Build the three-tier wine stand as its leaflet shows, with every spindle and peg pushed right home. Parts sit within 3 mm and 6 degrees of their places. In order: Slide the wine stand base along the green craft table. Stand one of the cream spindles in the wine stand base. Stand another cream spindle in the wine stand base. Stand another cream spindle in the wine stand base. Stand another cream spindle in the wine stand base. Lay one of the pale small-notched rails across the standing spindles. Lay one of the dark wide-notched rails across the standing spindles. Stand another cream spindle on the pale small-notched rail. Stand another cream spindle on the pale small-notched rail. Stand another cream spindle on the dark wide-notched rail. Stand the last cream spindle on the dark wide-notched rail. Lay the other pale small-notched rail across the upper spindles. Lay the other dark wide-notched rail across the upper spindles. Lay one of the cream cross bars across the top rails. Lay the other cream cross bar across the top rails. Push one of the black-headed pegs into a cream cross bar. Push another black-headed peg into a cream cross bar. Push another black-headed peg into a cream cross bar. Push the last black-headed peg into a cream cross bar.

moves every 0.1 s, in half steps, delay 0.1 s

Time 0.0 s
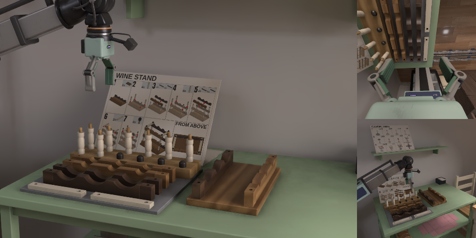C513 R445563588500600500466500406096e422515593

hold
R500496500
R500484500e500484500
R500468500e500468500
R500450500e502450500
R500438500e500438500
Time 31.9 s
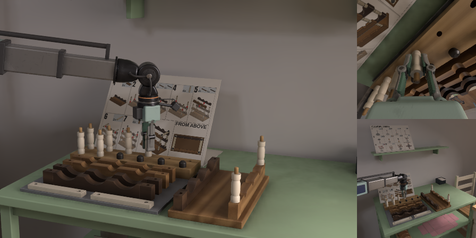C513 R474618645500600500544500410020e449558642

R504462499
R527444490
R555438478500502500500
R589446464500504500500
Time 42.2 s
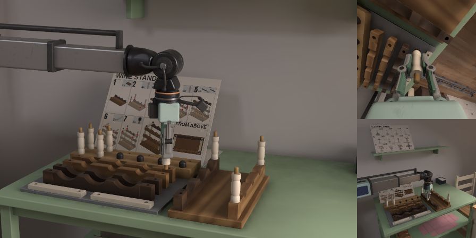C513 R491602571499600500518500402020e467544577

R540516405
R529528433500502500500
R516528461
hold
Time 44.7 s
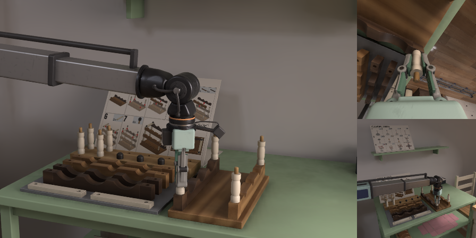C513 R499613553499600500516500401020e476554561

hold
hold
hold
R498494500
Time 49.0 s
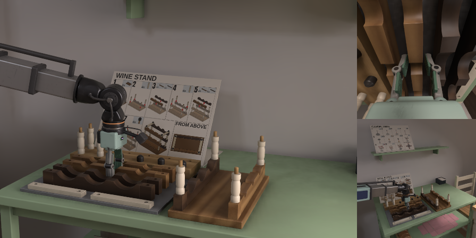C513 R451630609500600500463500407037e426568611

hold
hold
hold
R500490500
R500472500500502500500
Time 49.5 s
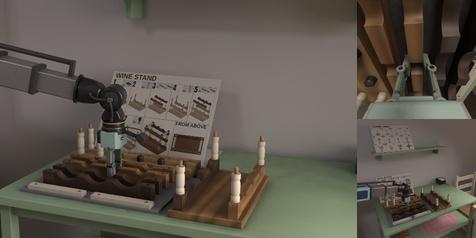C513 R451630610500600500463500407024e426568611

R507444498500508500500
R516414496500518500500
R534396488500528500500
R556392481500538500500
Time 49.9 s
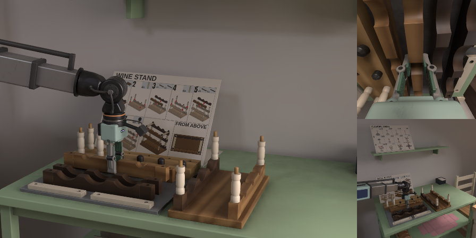C513 R452623609500600500459500409024e427561611

R577402473500544500500
R593418467500546500500
R599436465500546500500
R604448464500546500500
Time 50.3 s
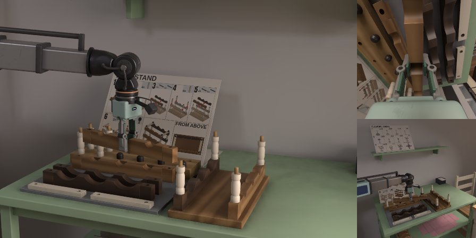C513 R463605605500600500439500421024e438547608

R606458462500548500500
R606466462500548500500
R608472461500548500500
R608478463498546500500
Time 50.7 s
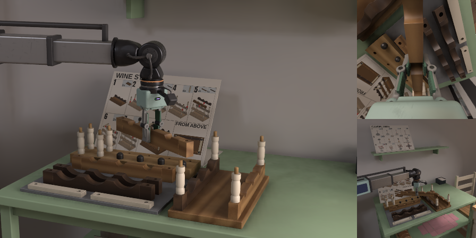C513 R483597598499600500417500444024e461539600

R608480463499546498500
R608484463499548498500
R608484461500548498500
R608484461500548500500
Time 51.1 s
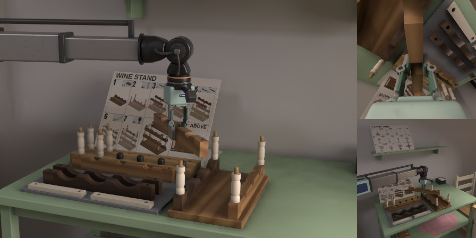C513 R499594592500600500406500466024e475537596

R608484461500546500500
R608484461500546500500
R608484463500548500500
R608484463500548498500
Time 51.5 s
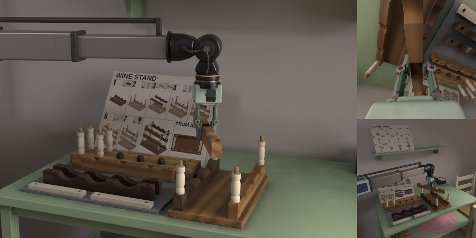C513 R520592584500600500400500498024e498535587

R606486464500546498500
R602490463500544500500
R586502468500538500500
R561518476500528500500
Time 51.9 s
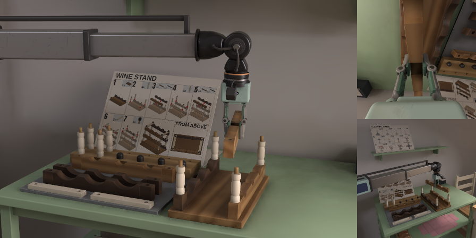C513 R538590578500600500403500525024e516533581

R534522486499518498500
R516514496
hold
R502500500500500500500
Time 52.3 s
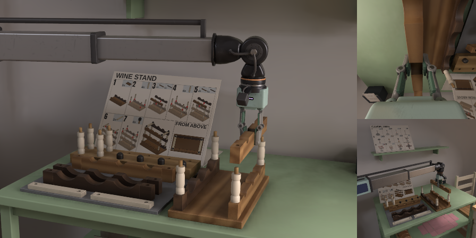C513 R544593575500600500406500535024e520536580

hold
hold
R498508501
R498516501
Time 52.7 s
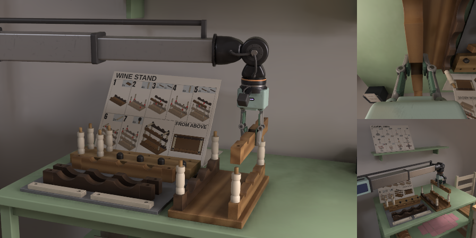C513 R545593575500600500406500535024e520536580

R498522501
R500522502
R500522502
R500522500
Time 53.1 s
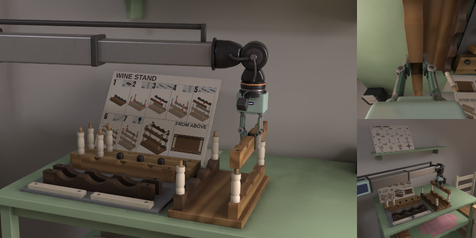C513 R544597576500600500406500535024e520540580

R500522500
R500518500
R500510500
R500504500
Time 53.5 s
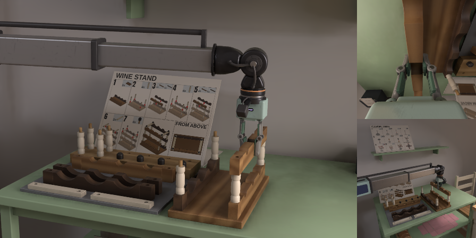C513 R544600576500600500406500535024e520543580

hold
hold
R500500500
hold
hold
hold
R500498500
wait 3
R500500500500500500514
R500500500500500500513
hold
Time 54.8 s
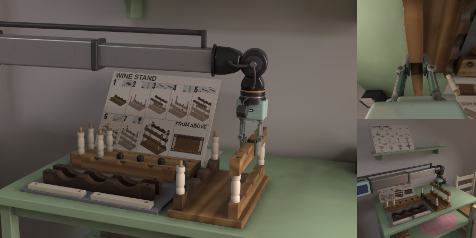C513 R544600576500600500406500535024e520543580

hold
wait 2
R500496500
R500482500
R496460499500498500500
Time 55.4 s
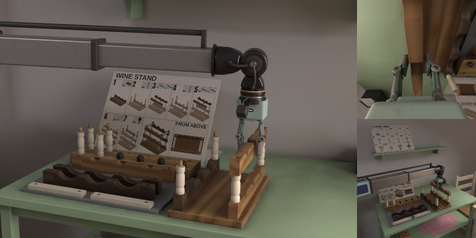C513 R544600576500600500406500535037e520543580

R487428501500492500500
R471412501500482500500
R439428506500470500500
R409458509500460500500
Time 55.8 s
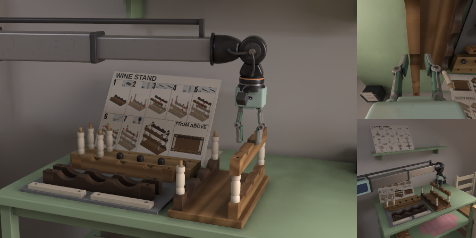C513 R543590576500600500405500531037e518534580

R388492510500454500500
R384512511500452500500
R384526511500452500500
R384532513500450500500
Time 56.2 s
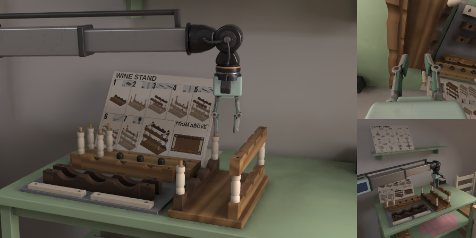C513 R526586577501600500400501507037e501530582

R384536513500450500500
R384536513500450502500
R384536513500452502500
R384534511500452502500
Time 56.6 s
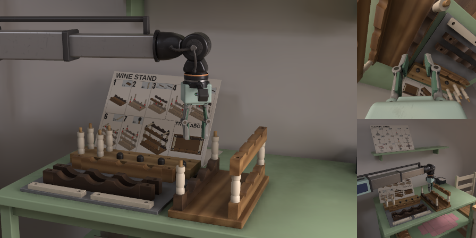C513 R506592580501600500403501477037e481535584

R384534511500452500500
R384534511500452500500
R384536513500452500500
R384534513500450502500
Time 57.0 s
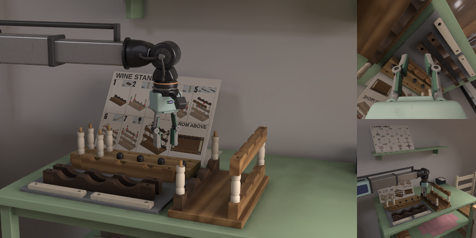C513 R484598582501600500415500447037e456542587

R384534511500450502500
R384534511500450502500
R384536511500452500500
R386536511500452500500
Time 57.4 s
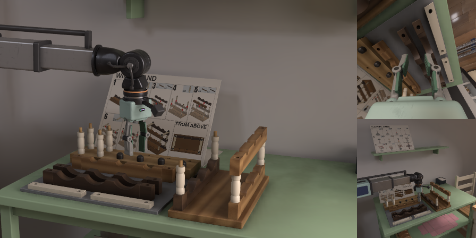C513 R464604584500600500434500425037e437547590

R390538512500454500500
R401542511500458502500
R428544509500466502500
R453542505500478502500
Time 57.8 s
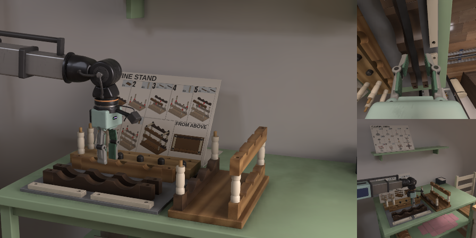C513 R447610586500600500454500411037e423551592

R479530503500488500500
R492514500
hold
hold
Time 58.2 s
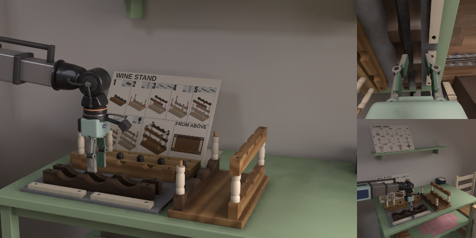C513 R441616587500600500463500407037e417556593

R500518498
R500536498
R500556498
R500562498
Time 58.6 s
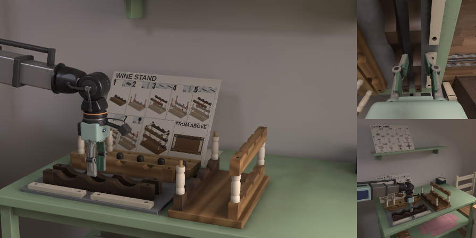C513 R441619586500600500463500407037e417558592

R500560500
R500550500
R500532500
hold
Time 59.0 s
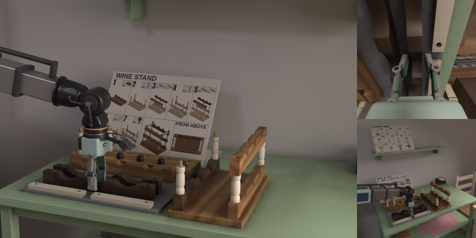C513 R441629586500600500463500407037e418566592

hold
hold
R500500500501500502463
hold
hold
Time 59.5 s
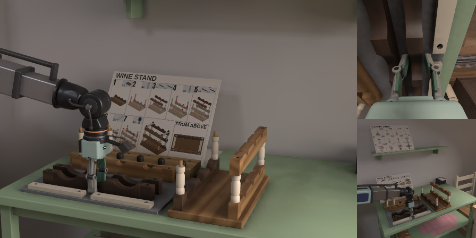C513 R442630586500600500463500407037e418568592

R500500500500500500500
hold
hold
R500496500
R500482500500502500500
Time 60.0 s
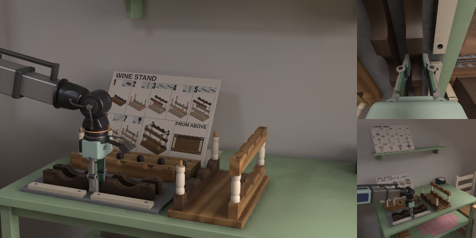C513 R442630586499600500463500407023e418568592

R500460500500504498500
R504428501500514498500
R512400501498524500500
R526386502498536500500
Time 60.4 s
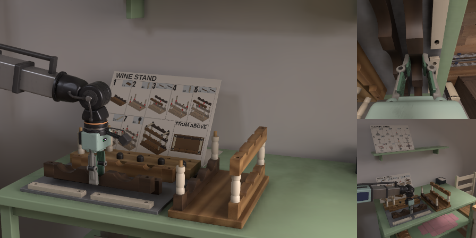C513 R442622586500600500459500409023e418563592

R539384501500542500500
R553396503500546500500
R563410503500546500500
R571428503500546500500
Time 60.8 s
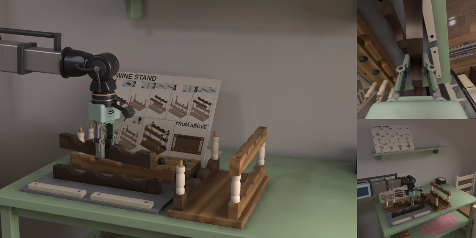C513 R449603587500600500438500422023e423547592

R576444502500546500500
R580458501500546500500
R582466502500548500500
R584476502500548500500
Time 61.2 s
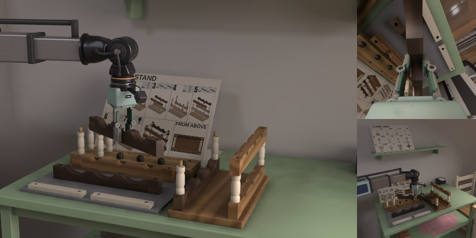C513 R462594587500600500419500442023e436538592

R584482502500548500500
R584486502500546500500
R586490503500546498500
R586490503500546498500
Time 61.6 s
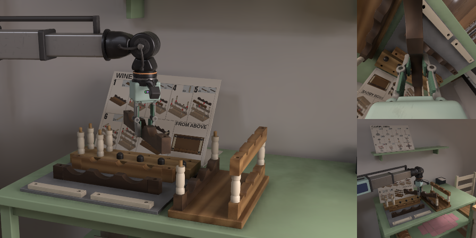C513 R478591587499600500404499470023e454534592

R586492503500546498500
R584492502500546500500
R584494502500546500500
R584494502500548500500
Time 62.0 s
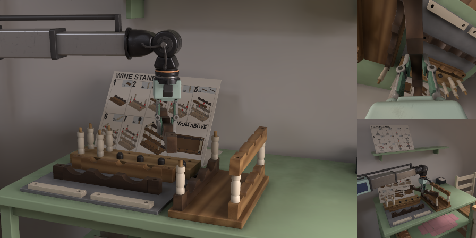C513 R493590587500600500400500498023e468533592

R584494502500546500500
R582498504500546500500
R575504504500542500500
R557516502499532498500
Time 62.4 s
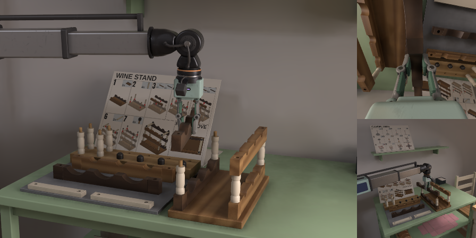C513 R505589588499600500403499522023e479533591

R539524501499522498500
R518520500500512498500
R508510500500506500500
hold
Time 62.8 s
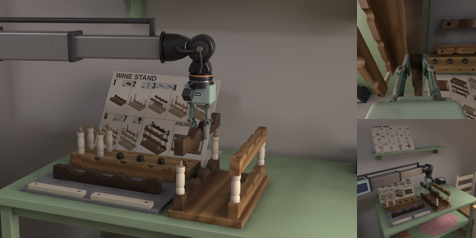C513 R512593588500600500406500535023e487536592

hold
hold
R500508502502500500500
R498516501
R498522501502500499500
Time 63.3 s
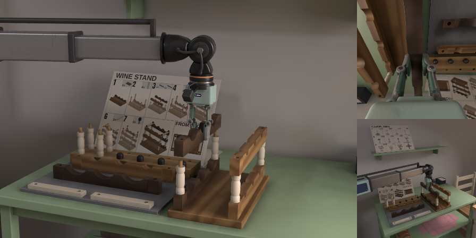C513 R512594588500600500406500535023e487536592

R500522500
R500522500
R500524500
R500522500
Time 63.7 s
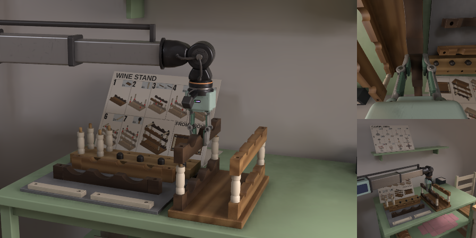C513 R512598588500600501406500535023e487541591

R500518500
R500510500
hold
hold
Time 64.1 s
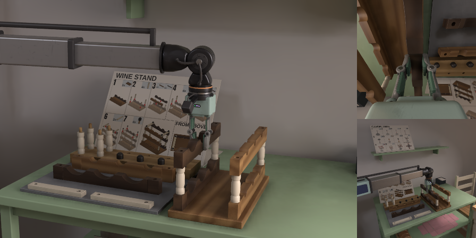C513 R512600588500600501406500535023e487543591

R500500500
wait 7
R500500500500500500516
hold
hold
hold
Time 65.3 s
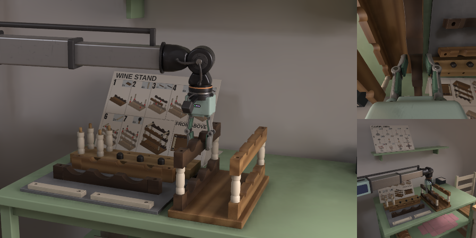C513 R512600588500600501406500535040e487543591

R500496500
R500482500
R498464501
R487438509502502500500
R470428521502504499500
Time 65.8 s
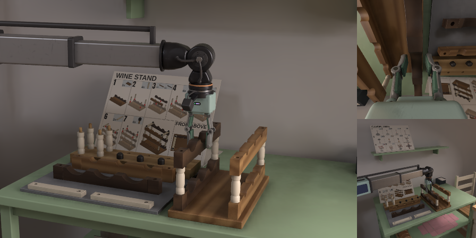C513 R512598588500600501406500535040e487540591

R440442543504508499500
R415468560505510497500
R400492572507512498500
R395504577507512498500
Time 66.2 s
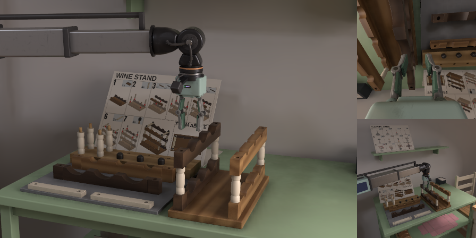C513 R501588596502600503408500539040e473532598

R394510579507514498500
R393512577507514498500
R393512577509514496500
R393510577509512496500
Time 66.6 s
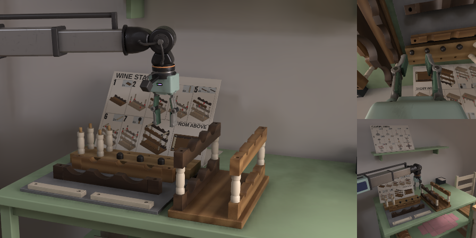C513 R485589607504600506411500546040e459533606

R393510577507512498500
R395510577507512498500
R395512577507512498500
R395512577507514496500
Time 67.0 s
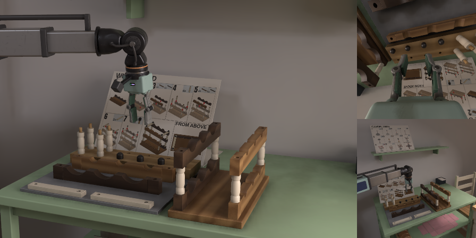C513 R467591621507599510415500552040e439535616

R393510577507514496500
R395510575507512496500
R398514572507512496500
R410522564507510498500
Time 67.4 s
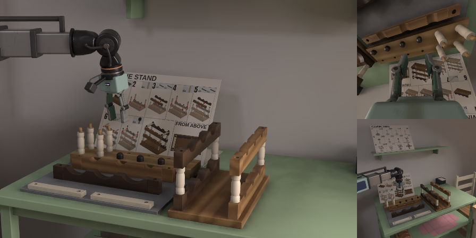C513 R449593634510599513419500559040e418537626

R433530547505508497500
R459534531504506499500
R480524514
R492512506
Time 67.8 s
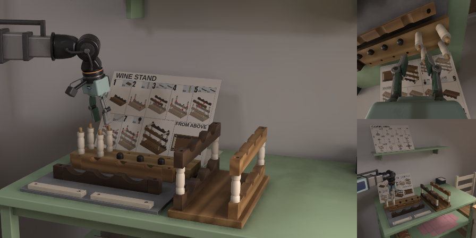C513 R436598644513598516423500563040e404542632

hold
hold
R500504500
R500522498
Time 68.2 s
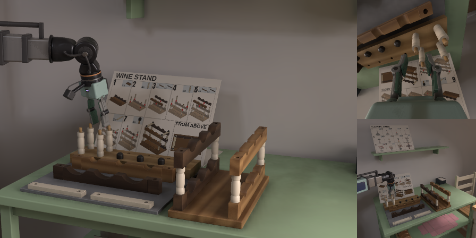C513 R436599644513598516423499564040e403542633

R500546498
R500570498
R500582500
R500578500
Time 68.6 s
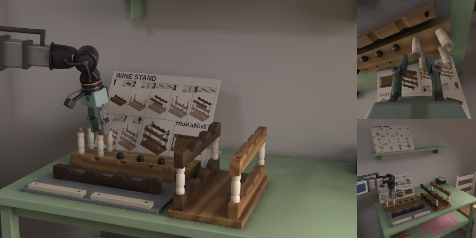C513 R436607644513598516423499564039e404547632

R500566500
R500540500
hold
hold
